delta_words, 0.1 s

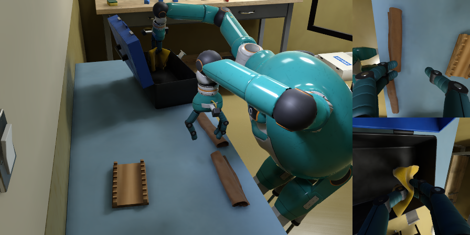R -100 628 1720, -12 93 36, -29 -38 88, 0, tips 0 -9 146, 12 4 148, -12 5 147. L 90 619 947, 0 100 0, -98 0 -20, 57, tips 0 38 146, 12 -37 147, -12 -36 147. Base. Camera 788, 0 51 86, 100 0 0

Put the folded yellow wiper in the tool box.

R down 1 near 1 open 1t500524486i500480490m500483490 L open 1t500500500i500500500m500500500
